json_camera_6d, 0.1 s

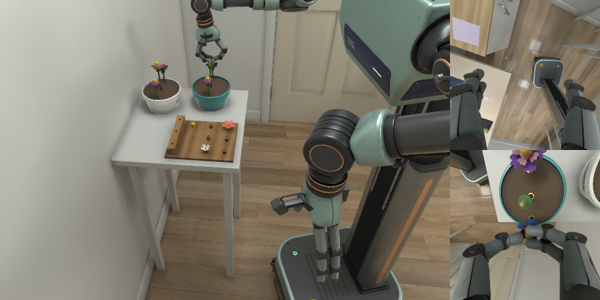R -45 -342 1469, 16 72 68, -98 3 20, 3, tips 0 -11 129, 12 9 130, -12 8 131. L 156 158 688, 3 72 69, -19 -68 71, 126, tips 0 75 145, 12 -74 147, -12 -74 147. Base. Camera 931, -2 -72 -69
{"right": {"position": [-0.045, -0.342, 1.469], "rotation": [-0.123, 0.694, -0.710, -0.979, 0.031, 0.199], "gripper": 0.003, "thumb": [0.000, -0.011, 0.129], "index": [0.012, 0.009, 0.130], "middle": [-0.012, 0.008, 0.131]}, "left": {"position": [0.156, 0.158, 0.688], "rotation": [-0.981, 0.152, -0.121, -0.192, -0.677, 0.711], "gripper": 0.126, "thumb": [0.000, 0.075, 0.145], "index": [0.012, -0.074, 0.147], "middle": [-0.012, -0.074, 0.147]}, "base": [0.000, 0.000, 0.000]}

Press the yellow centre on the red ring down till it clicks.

{"right": {"position": [-0.044, -0.341, 1.469], "rotation": [-0.122, 0.690, -0.713, -0.979, 0.036, 0.202], "gripper": 0.000, "thumb": [0.000, -0.008, 0.129], "index": [0.012, 0.005, 0.130], "middle": [-0.012, 0.005, 0.131]}, "left": {"position": [0.157, 0.158, 0.688], "rotation": [-0.981, 0.152, -0.120, -0.192, -0.677, 0.710], "gripper": 0.126, "thumb": [0.000, 0.075, 0.145], "index": [0.012, -0.074, 0.147], "middle": [-0.012, -0.074, 0.147]}, "base": [0.000, 0.000, 0.000]}
